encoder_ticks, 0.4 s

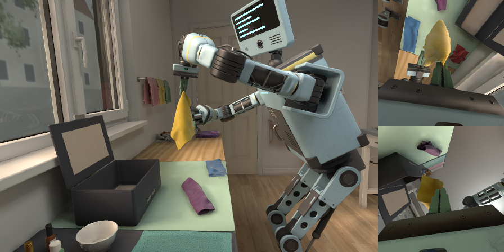R joints 88 30 -67 89 129 -49 -56, 517 34 225, -11 96 -25, -98 -7 17, 2. L joints 133 28 -75 87 97 -101 -13, 546 116 400, 20 -13 -97, 95 28 16, 3. Torso joints 410. Base. Camera 396 1146 389, 12 -98 -14, -99 -12 -5
3052,2388,1289,3066,3513,1494,1409,2,3561,2366,1190,3039,3156,904,1905,3,410,0,0,2048

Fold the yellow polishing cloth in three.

3185,2468,1222,3164,3387,1497,1535,0,3532,2449,1229,3089,3177,935,1878,3,410,0,0,2048
